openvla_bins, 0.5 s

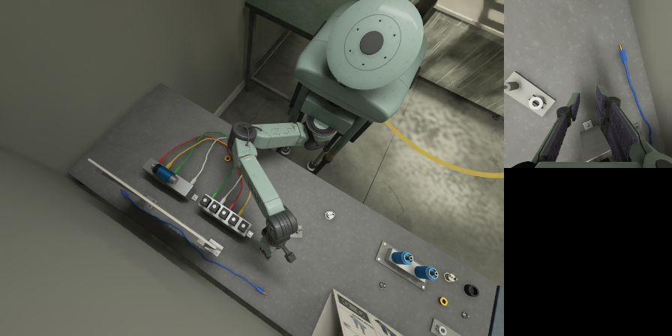R 64 300 828, -7 58 81, -77 48 -41, 27. Base. Camera 968, 7 -36 -93

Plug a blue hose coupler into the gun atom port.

99 211 113 161 121 84 58 128 128 128
